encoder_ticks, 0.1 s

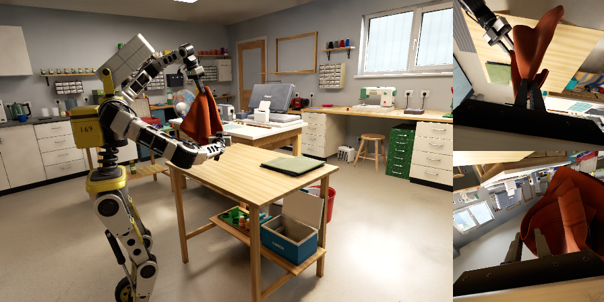R joints 55 32 -77 83 28 21 34, 563 21 249, 47 87 15, -88 48 0, 25. L joints 132 20 -99 81 109 -95 -109, 483 83 481, 33 7 -94, -22 98 0, 7. Torso joints 467. Base. Camera 86 -1297 549, 34 90 -27, 93 -36 -5
2676,2414,1176,2993,2370,2290,2430,25,3545,2276,916,2968,3284,962,810,7,467,0,0,2048

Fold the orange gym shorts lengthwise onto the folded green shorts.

2677,2415,1176,2994,2370,2289,2431,15,3546,2277,917,2969,3284,961,810,6,467,0,0,2048
